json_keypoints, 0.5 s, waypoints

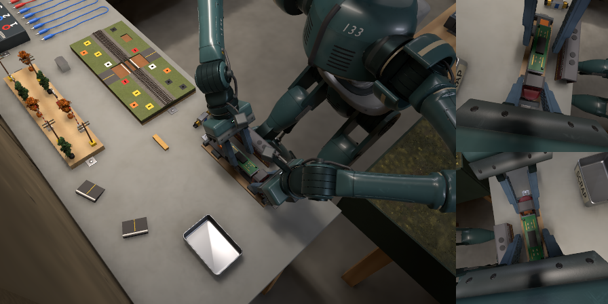R 458 121 69, -9 49 -87, 98 18 0, 42. L 444 198 41, 10 -56 -82, -98 -18 0, 34. Camera 745 473 789, -31 -44 -84, -85 53 4
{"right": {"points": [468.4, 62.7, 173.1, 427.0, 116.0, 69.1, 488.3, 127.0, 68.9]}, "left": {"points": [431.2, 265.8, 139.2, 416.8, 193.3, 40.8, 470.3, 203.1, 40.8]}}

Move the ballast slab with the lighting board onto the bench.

{"right": {"points": [467.3, 63.4, 163.6, 435.2, 117.7, 59.0, 479.8, 125.3, 59.0]}, "left": {"points": [431.6, 266.2, 136.9, 421.0, 194.2, 38.8, 466.0, 202.1, 38.8]}}
